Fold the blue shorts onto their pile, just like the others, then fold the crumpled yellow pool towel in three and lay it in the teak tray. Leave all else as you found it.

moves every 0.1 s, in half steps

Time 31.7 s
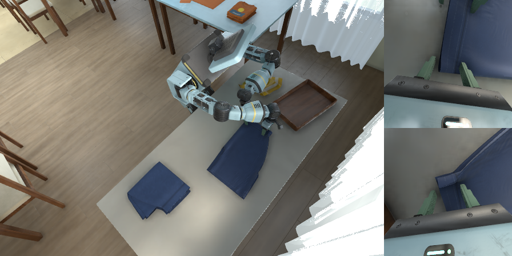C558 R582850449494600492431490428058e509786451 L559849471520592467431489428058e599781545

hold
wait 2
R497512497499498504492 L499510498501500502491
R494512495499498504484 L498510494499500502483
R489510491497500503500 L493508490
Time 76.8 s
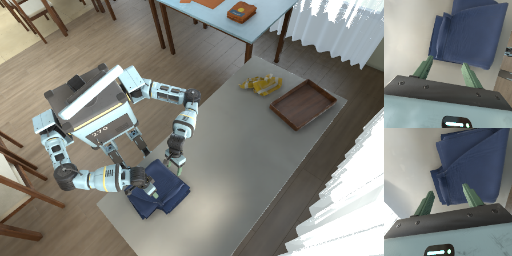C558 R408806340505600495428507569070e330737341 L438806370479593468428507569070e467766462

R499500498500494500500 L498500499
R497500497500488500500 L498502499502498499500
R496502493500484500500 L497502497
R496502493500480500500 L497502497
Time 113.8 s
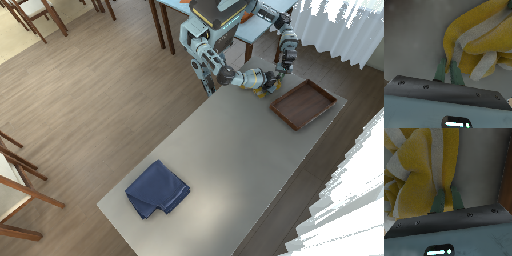C558 R596850531508597523567512427019e519773510 L626850563485598490405488528013e634783644

L488510503501500504496
R494510508503500503496
L495510504501500504497
R497510503501500502497
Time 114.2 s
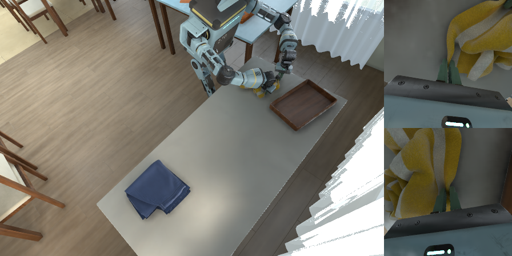C558 R595850532507597523567513427010e519773510 L625850563484598490405487528005e634784644

hold
R500510500500500500497
L499512502502500499497
hold
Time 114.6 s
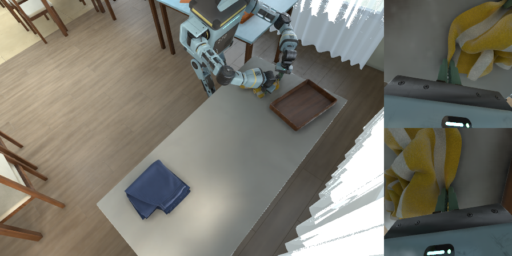C558 R595850533507597524567513427004e519773510 L625850563483598490405486528004e634784644

hold
R498504499 L499504502500504500505
R498492499500498500505 L497492503500510500500
R495476497498496499500 L497476503499516498500
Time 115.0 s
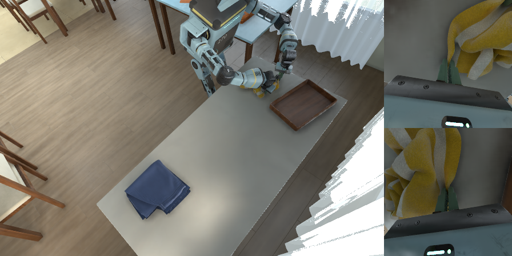C558 R594850532506597524567513427005e518773509 L625850563483598491406487531004e634783644

R493462498498496499500 L497462503499522498500
R493454498498496499500 L495454506499526498500
R494452500499496498500 L495452506499528498500
R493448498497496497500e487464483 L497448503499530496500
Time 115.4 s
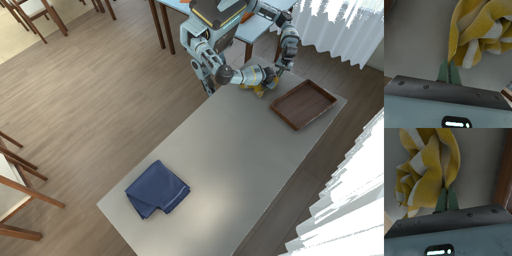C558 R593840532507597522569511429004e516767506 L624840564483598493413489548004e636779644

R491446496497496497500e487462485 L497446503499530496500
R491442496498496499500e487464485 L495442504497526497500
R493440496498496499500e488466487 L497440503497522497500
R493442498497496497500 L497442505497518497500
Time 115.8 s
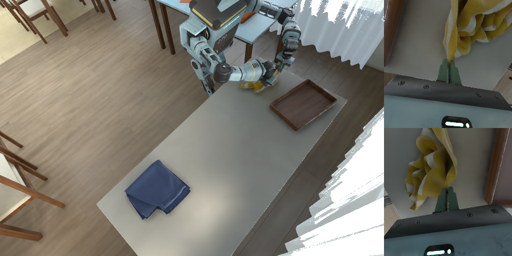C558 R591828531509598520571508430004e513759503 L623828565485599494423492564004e639773644

R494438495496498495500 L498438501497514497500
R493442496497498497500 L498442501497508497500
R494442495497500497500 L498442499497504497500
R496440493497500497500 L499438498497500497500
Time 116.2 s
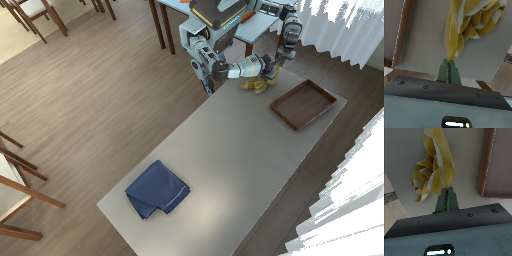C558 R590814530512598518572504431004e510752500 L623814565487599492428496569004e640767645

R494436493497500497500 L499436498496500495500
R494434493496500495500 L498434499496500495500
R494432493494500495500 L497432497496500495500
R494430493494498495500 L496432495494500495500
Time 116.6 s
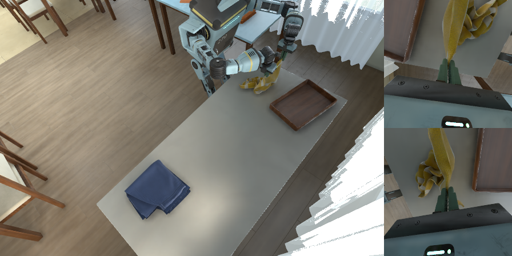C558 R589802529515598515572500431004e507745499 L622802564491599490427500569004e641760644

R494430493494500495500 L494430495494502495500
R494430493494500495500e487458500 L494428495494500495500
R494428493494500495500e488456501 L496428495494500493500
R494428493494500493500 L496430495494500493500
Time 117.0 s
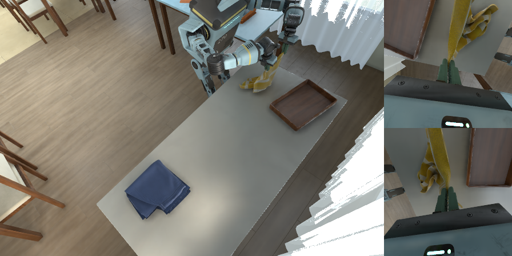C558 R587784528519598511572494431004e504736499 L621784563495599485427507569004e642753643

R496430495494500493500 L494430495494500493500
R496430495494500493500 L494430495496500493500
R496432495494500493500 L496430495494502493500
R496430495494500493500 L498430494494500493500e495444497
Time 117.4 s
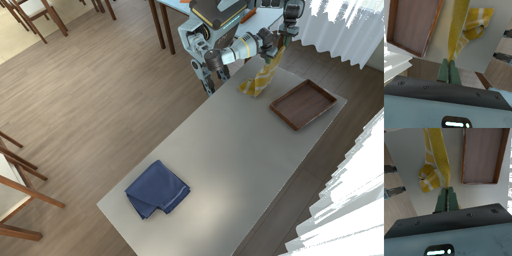C558 R587769527524597506572487431004e502729499 L620769562500598481428513568004e641745641

R498430492494500493500 L498428494494500493500e494434502
R500426492491500492500 L500426494493500492500e491440498
R502424491491500492500 L502426491491500492500e489446497
R505418490491500490500 L503420489491500490500e485438500
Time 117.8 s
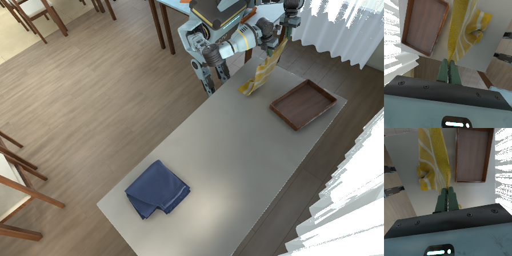C558 R586753525529596501571479432004e500722501 L620753561505597476429520567004e639732640

R505420488491500490500 L505420488491500490500e482438497
R506422486491500490500 L507420488491500490500
R509422487491500490500 L506420486491500490500
R509428487491500490500 L506428486491500490500e479446500
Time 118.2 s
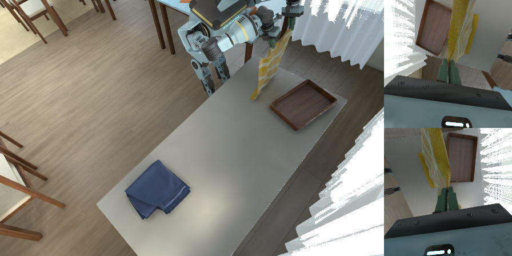C558 R587738523535594496569471434004e500714504 L621737558511595471430528566004e635720639

R507430488491500490500 L509432487491500490500e480448504
R505434488491500492500e497480511 L507434490491500490500e479460500
R505442490491500492500e501470518 L505442490491500492500e484468494
R508460491494500495500 L505458490494500493500
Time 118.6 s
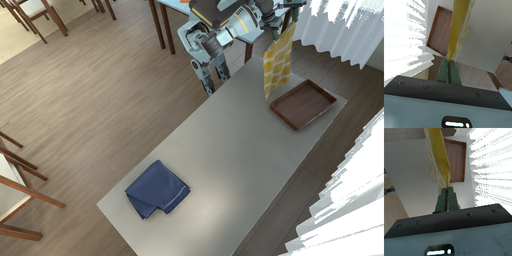C558 R589722520541591490567462436004e501708508 L622722556518592464433538564004e631711639

R506460492494500495500 L506462492494500495500
R503472495496500495500 L503472495
hold
R500500500 L499500498499500498500
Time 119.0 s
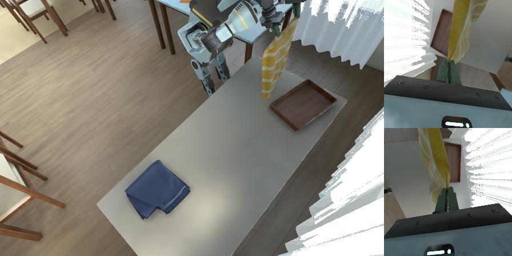C558 R589716519543589487566459437004e501705510 L623716555519591462433540563004e629708638

hold
hold
hold
hold
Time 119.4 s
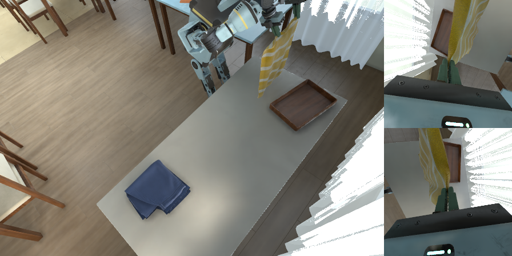C558 R589716519543589487566459437004e501705510 L623716554520590462434541563004e629708638

L500500500
hold
hold
hold
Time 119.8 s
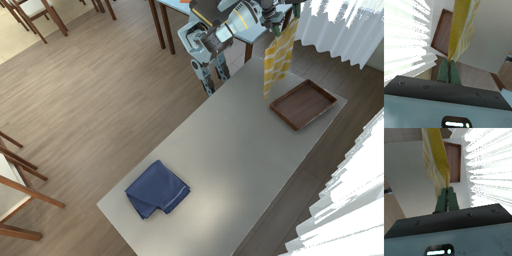C558 R589716519543589487566459437004e501705510 L623716554520590462434541563004e629708638

hold
hold
hold
hold
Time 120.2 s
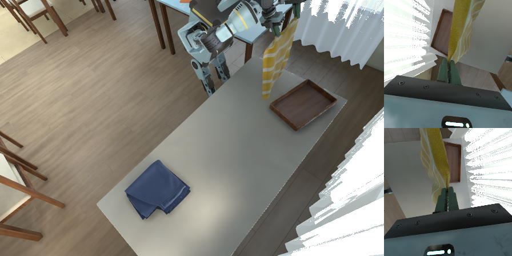C558 R589716519543589487566459437004e501705510 L623716554520590462434541563004e629708638

hold
hold
hold
hold
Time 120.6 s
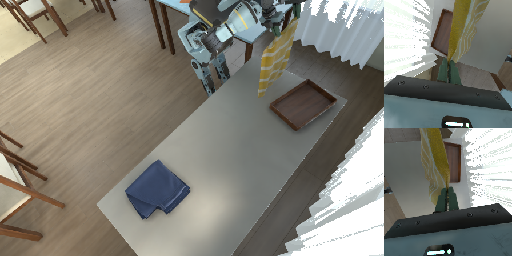C558 R589716519543589487566459437004e501705510 L623716554520590462434541563004e629708638

hold
hold
hold
hold
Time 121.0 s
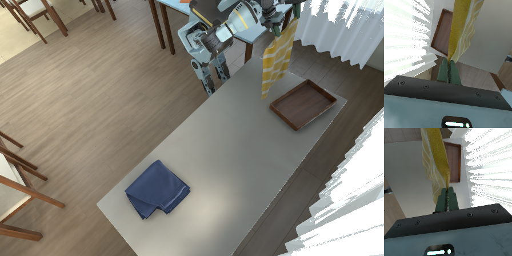C558 R589716519543589487566459437004e501705510 L623716554520590462434541563004e629708638

hold
hold
hold
hold
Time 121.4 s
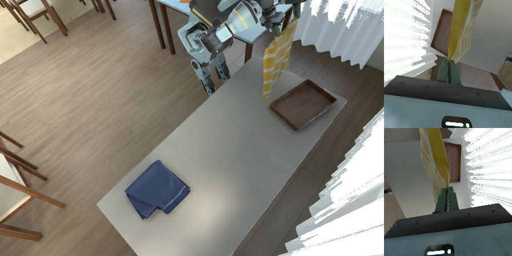C558 R589716519543589487566459437004e501705510 L623716554520590462434541563004e629708638

hold
hold
hold
hold
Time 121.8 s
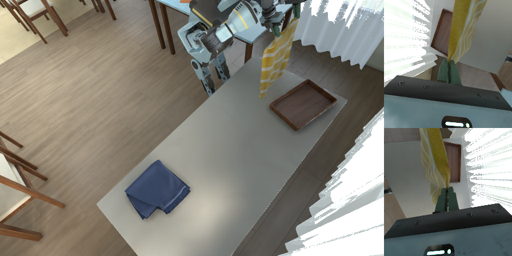C558 R589716519543589487566459437004e501705510 L623716554520590462434541563004e629708638

hold
hold
hold
hold
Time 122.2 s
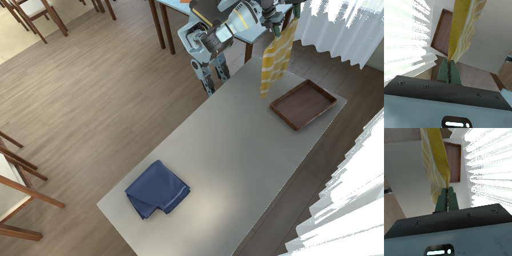C558 R589716519543589487566459437004e501705510 L623716554520590462434541563004e629708638

hold
hold
hold
hold
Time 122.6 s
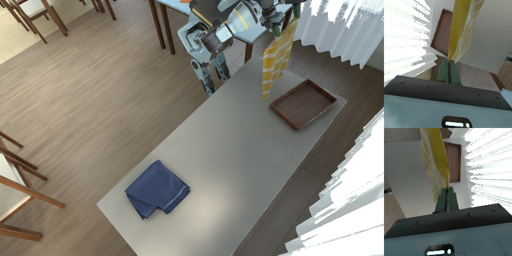C558 R589716519543589487566459437004e501705510 L623716554520590462434541563004e629708638

hold
hold
hold
hold
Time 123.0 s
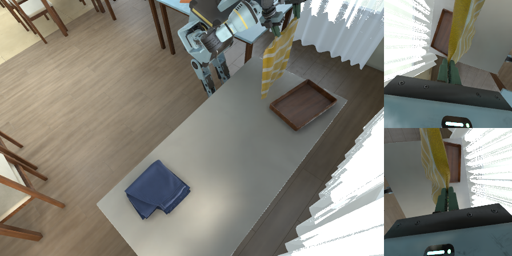C558 R589716519543589487566459437004e501705510 L623716554520590462434541563004e629708638

hold
hold
hold
hold
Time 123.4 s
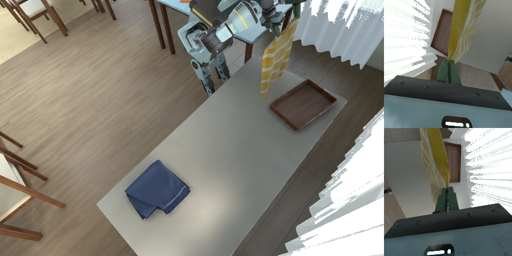C558 R589716519543589487566459437004e501705510 L623716554520590462434541563004e629708638

hold
hold
hold
hold
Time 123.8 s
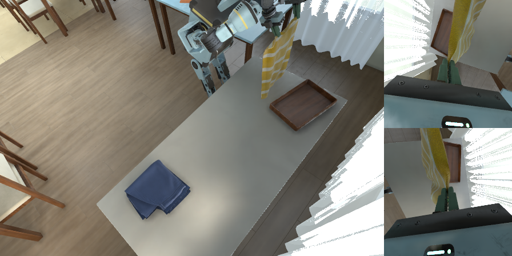C558 R589716519543589487566459437004e501705510 L623716554520590462434541563004e629708638

hold
hold
hold
hold
B500497500
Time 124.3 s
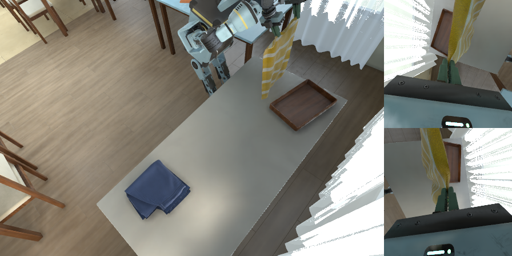C558 R589716519543589487566459437004e501705510 L623716554520590462434541563004e629708638

B500494500
B500490500
B500487500
B500483500
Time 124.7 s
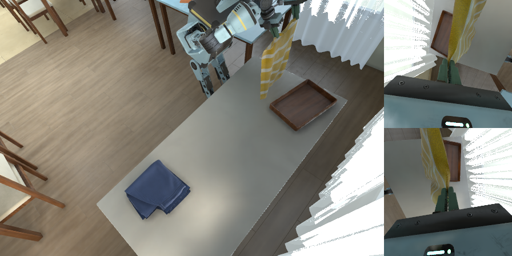C558 R587716516543589487566459437004e498705507 L621716552520590462434541563004e626708635

B500480500
B500477500
B500475500
R499500498 B500472500
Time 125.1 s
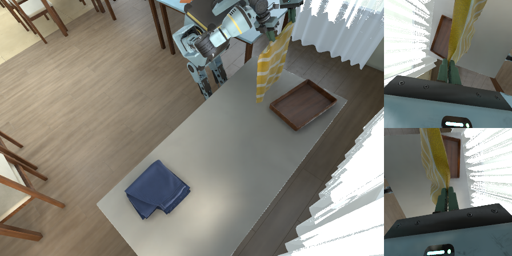C558 R580716509543589487566459437004e491705500 L614716545520590462434541563004e619708628

B500470500
B500467501
B500465501
B500463500
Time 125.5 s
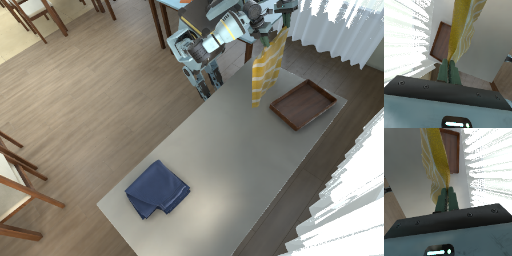C558 R572716501543589487566459437004e482705490 L606716536520590462434541563004e610708618

B500463500
B500462500
B500461500
B500461500
